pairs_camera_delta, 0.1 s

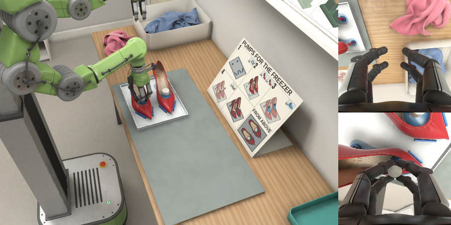R -122 -69 1401, 1 69 72, 68 53 -51, 4, tips 19 -9 146, 18 11 146, -18 10 146, -18 -9 146. L -141 -458 1527, 0 69 72, -23 -70 68, 29, tips 18 22 147, 18 -22 147, -18 -22 147, -18 22 146. Base. Camera 1041, 0 -69 -72

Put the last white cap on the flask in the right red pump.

R: position x=+0 y=+1 z=+3 rotation rx=+0.0 ry=+17.0 rz=+17.7 grip=-4 thumb thumb_x=-1 thumb_y=+7 thumb_z=-3 index index_x=+1 index_y=-7 index_z=-2 middle middle_x=+1 middle_y=-9 middle_z=-3 ring ring_x=+1 ring_y=+8 ring_z=-3 | L: position x=+0 y=+0 z=+0 grip=+1 thumb thumb_x=+0 thumb_y=+1 thumb_z=+0 index index_x=+0 index_y=+0 index_z=+0 middle middle_x=+0 middle_y=+0 middle_z=+0 ring ring_x=+0 ring_y=+0 ring_z=+0 | base forward=+0 left=+0 turn_left=+0.0
